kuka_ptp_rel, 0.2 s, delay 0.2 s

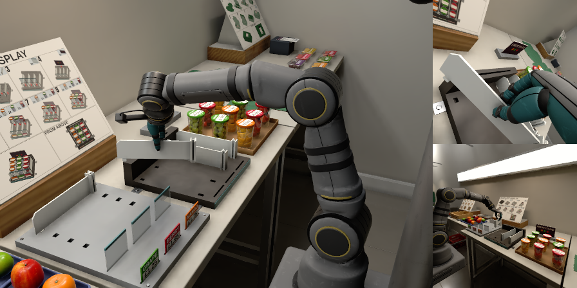R joints 5 10 7 93 -43 65 79, 514 -86 935, 3 -7 -100, 46 -88 7, 0, tips 13 35 105, 18 46 106, 3 46 105. Torso joints 378. Base. Camera 13 700 1401, 36 -82 -45, -91 -41 2

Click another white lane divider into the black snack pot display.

PTP_REL {A1 0.71, A2 2.62, A3 -2.01, A4 0.49, A5 -0.85, A6 1.43, A7 6.47}
